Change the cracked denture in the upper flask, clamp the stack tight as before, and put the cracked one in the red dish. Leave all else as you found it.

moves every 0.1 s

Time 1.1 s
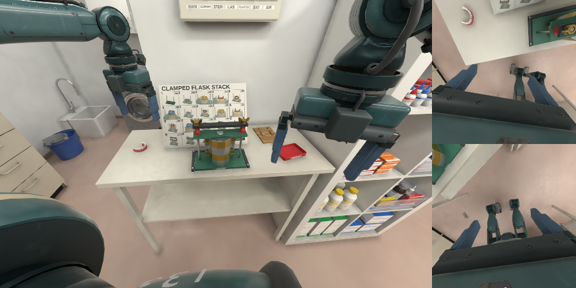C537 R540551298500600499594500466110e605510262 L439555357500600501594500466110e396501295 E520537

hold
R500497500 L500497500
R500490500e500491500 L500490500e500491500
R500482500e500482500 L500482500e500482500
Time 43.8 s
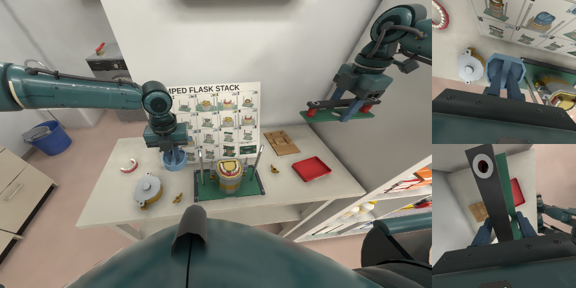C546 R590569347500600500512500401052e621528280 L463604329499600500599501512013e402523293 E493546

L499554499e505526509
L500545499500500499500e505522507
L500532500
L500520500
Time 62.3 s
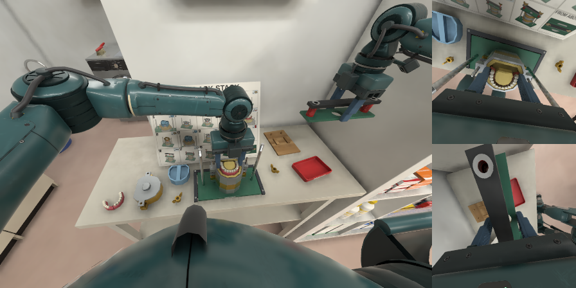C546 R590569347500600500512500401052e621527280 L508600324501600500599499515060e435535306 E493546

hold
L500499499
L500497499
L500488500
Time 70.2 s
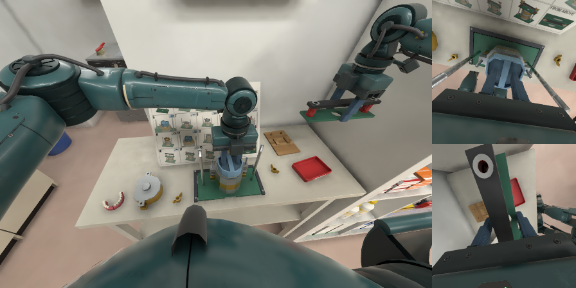C546 R590569347500600500512500401052e621527280 L509594321500600500599500512030e436530305 E493546

L499476499
L497460499
L493447499501500500540e493471493
L482444498500500500540
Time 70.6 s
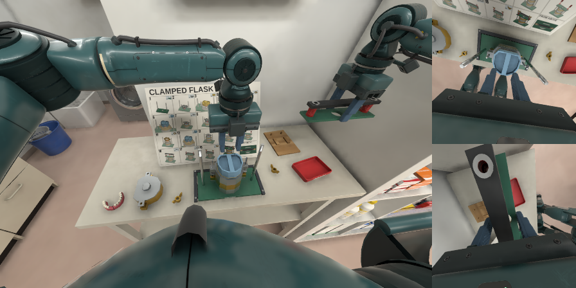C546 R590569347500600500512500401052e621527280 L507576321500600501599500512037e434522303 E493546

L470448497500500500540
L455465495500500500540
L445483494500500500540
L440502494499500500537e445504483
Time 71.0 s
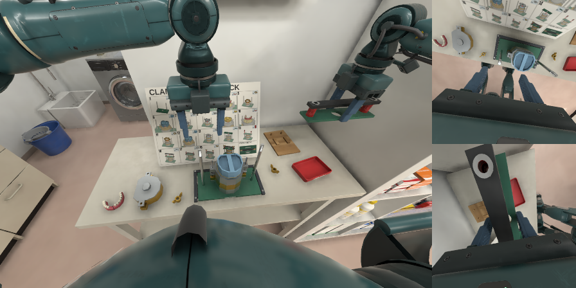C546 R590569347500600500512500401052e621527280 L487563319501600501599499512073e418516298 E493546

L440515494
L442526493
L445533493
L449538494
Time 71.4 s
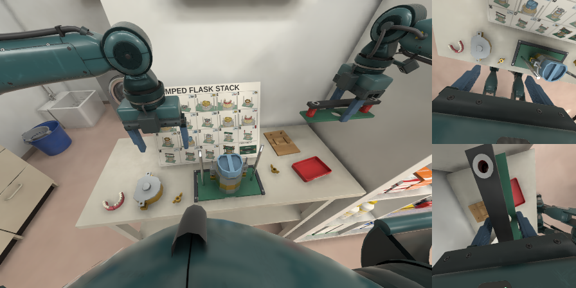C546 R590569347500600500512500401052e621527280 L463575317501600500599499512097e395523289 E493546

L453541495
L457545495e467521473
L461548496500500500500
L468552497
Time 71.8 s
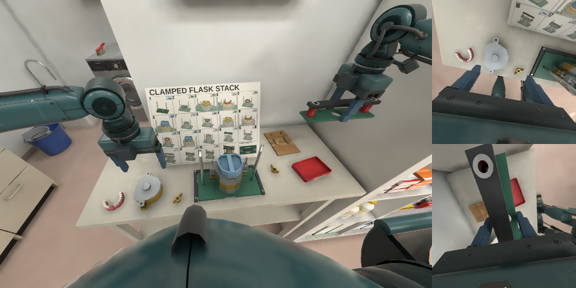C546 R590569347500600500512500401052e621527280 L444595315500600500599500512097e381534278 E493546

L476552497
L486543498
L494530499
L499515499
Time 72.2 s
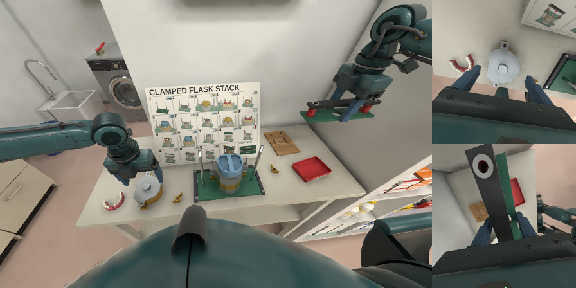C546 R590569347500600500512500401052e621527280 L439611314500600500599500512097e378542274 E493546

L500505499
hold
hold
L500507499
L500516499
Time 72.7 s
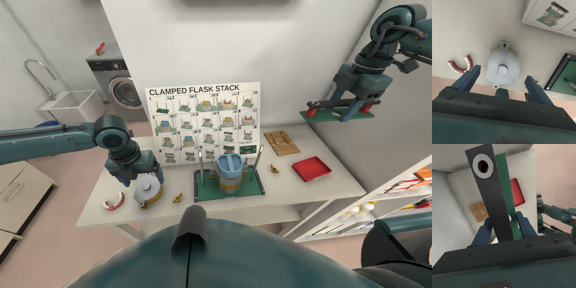C546 R590569347500600500512500401052e621527280 L439614314500600500599500512097e378544274 E493546

L500523499500500499500
L499526499e502508502
L500522499
L500514500
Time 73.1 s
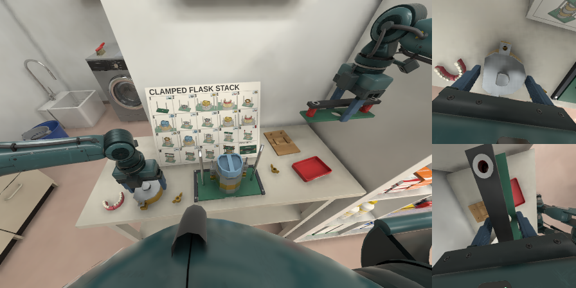C546 R590569347500600500512500401052e621527280 L439624314500600500599500512097e379547275 E493546

L500506500
L499502499
hold
L500500499500500500473
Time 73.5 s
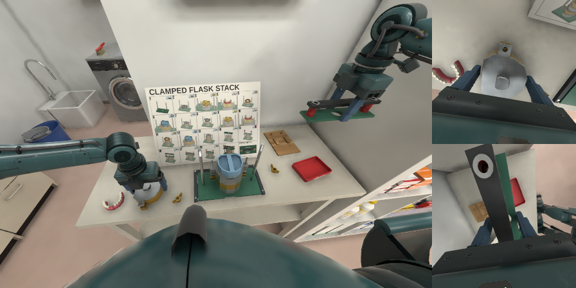C546 R590569347500600500512500401052e621527280 L439626314500600500599500512097e379548275 E493546

hold
hold
hold
hold
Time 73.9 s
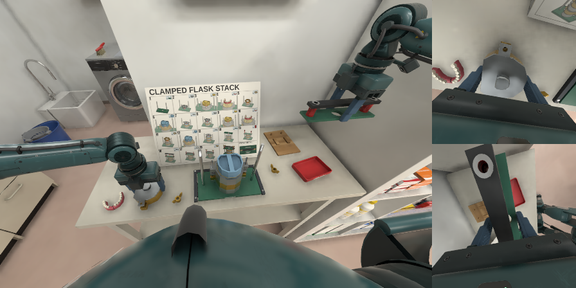C546 R590569347500600500512500401052e621527280 L439626314500600500599500512081e379548275 E493546

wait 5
L499496500
L499492499
L500489500500503500500
L501487500501506500500
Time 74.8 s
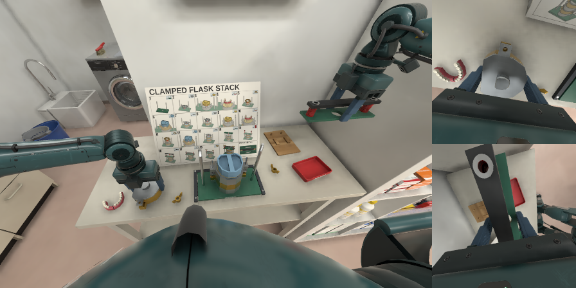C546 R590569347500600500512500401052e621527280 L439623314500600500600500509081e379547275 E493546

L502471500501512500500
L503454500500517500500
L508443501500521500500
L512441501500523501500e505471506
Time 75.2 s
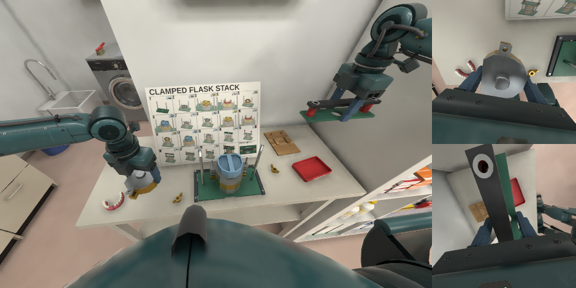C546 R590569347500600500512500401052e621527280 L442604314501600500598499482081e378540274 E493546

L518441501500523501500
L523441502500523500500
L529445502500524500500
L535449503501524500500
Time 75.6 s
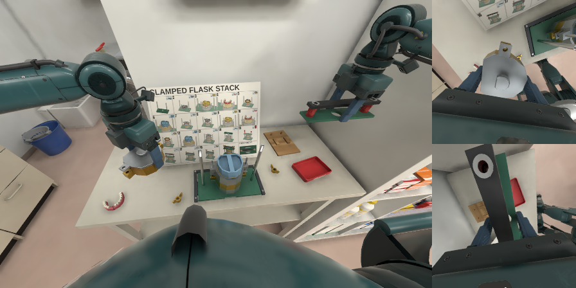C546 R590569347500600500512500401052e621527280 L453580315500600500586500449081e384529280 E493546

L542454504501524500500e534475525
L546460504500523500500e540477526
L551467505500523500500e546480526
L555474505500523500500e550484525
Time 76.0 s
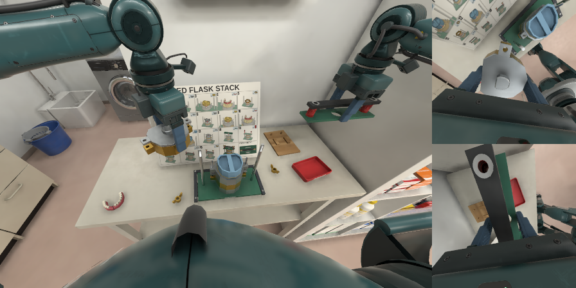C546 R590569347500600500512500401052e621527280 L474564318500600499563499423081e401520291 E493546

L558483505501524500500e553489523
L559492505501524500500e555495520
L558505506501523499500e554503517
L554518505500523499500e550510514
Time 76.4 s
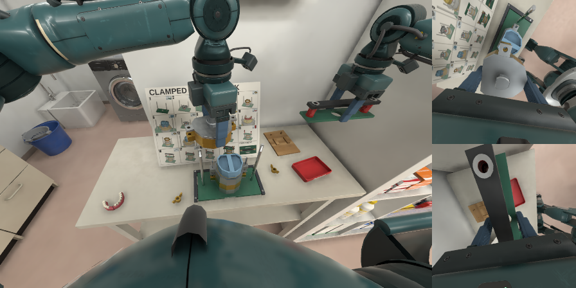C546 R590569347500600500512500401052e621527280 L499564320500600500532500405081e424518300 E493546

L540534504500521500500e537518511
L525545502501517500500e521524508
L511545501501510499500e508524506
L502538500e500520504
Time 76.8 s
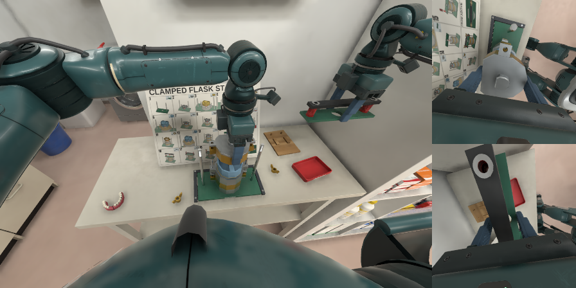C546 R590569347500600500512500401052e621527280 L509582321500600500511500401081e436527304 E493546

L498528500e497513502
L498519500500500500500
L499513499
L499511499
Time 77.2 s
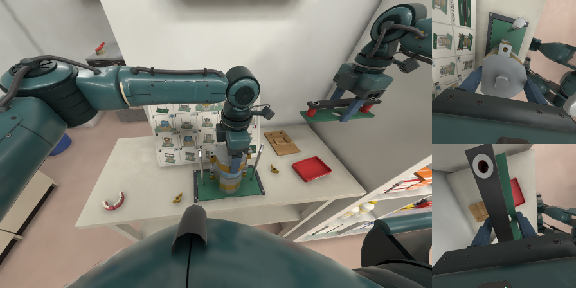C546 R590569347500600500512500401052e621527280 L509591321500600500511500401081e436531305 E493546

L499506499
hold
hold
hold
L500504499
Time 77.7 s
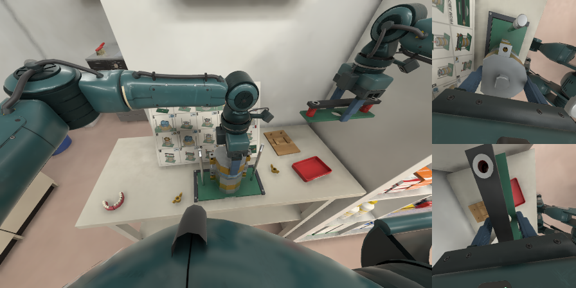C546 R590569347500600500512500401052e621527280 L509592321500600500511500401081e436533305 E493546

L500510499
L500513499
L500512499
L500507499
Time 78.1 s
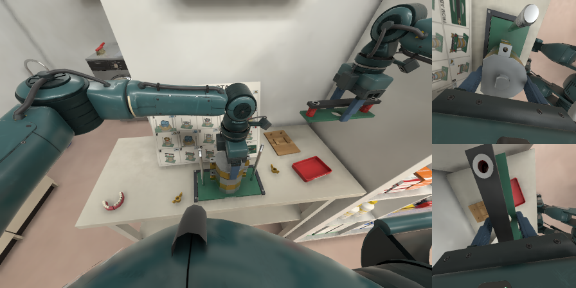C546 R590569347500600500512500401052e621527280 L509599321500600500511500401081e436536306 E493546

hold
hold
L499500499500500499516
L499498499
L499488499
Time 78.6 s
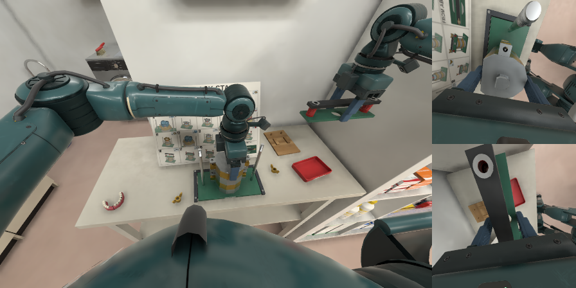C546 R590569347500600500512500401052e621527280 L509598321501600500511500401089e435536306 E493546

L499476499
L495461498500497501500e496477497
R498495499 L487452496500493501500e489471495
R489493496 L471455491500488500500
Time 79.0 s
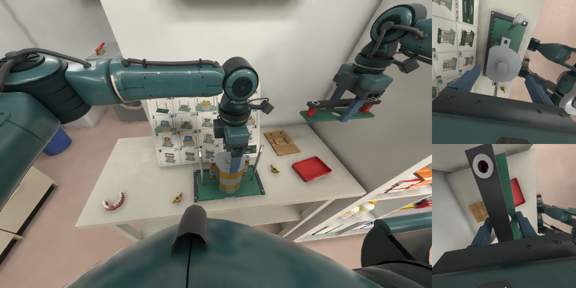C546 R590569347500600500511500401052e621527280 L507583321500600500516500401097e433528305 E493546

R476490492 L455465485500483500460
R461486487 L443480482500481500460
R451483484 L440495481500481500460
R446483483500500501500 L443515482500481500460e446506478
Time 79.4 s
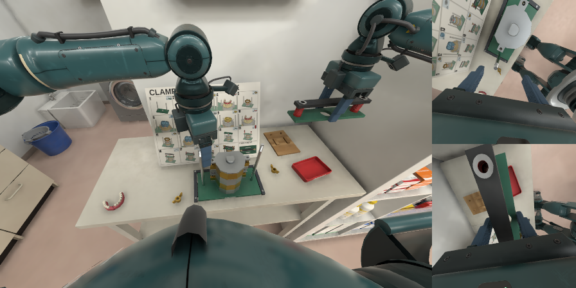C546 R576565342501600500511500401052e619525283 L485574314501600501541500409078e411523298 E493546

R446483483 L449532483499480500460e453514478
R447484483 L461547487499481500467e465523483
R446486482 L473556491499481500500e477527489
R445487482 L484560494499481500500
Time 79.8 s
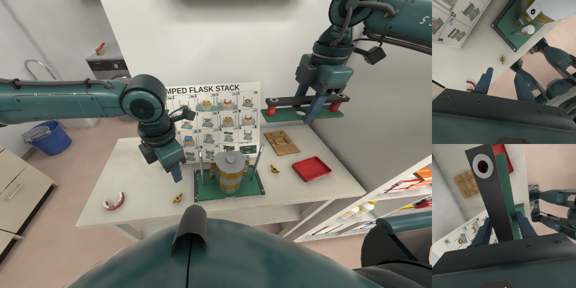C546 R553560335500600500511500401052e611518291 L468592309501600500565500424042e395532290 E493546

R445488482e474481519 L491559496500482500500
R445489483e470480519 L496547498500488500500
R445491482501500501500e466481519 L499532499500494500500
R445495482e463483519 L500516499
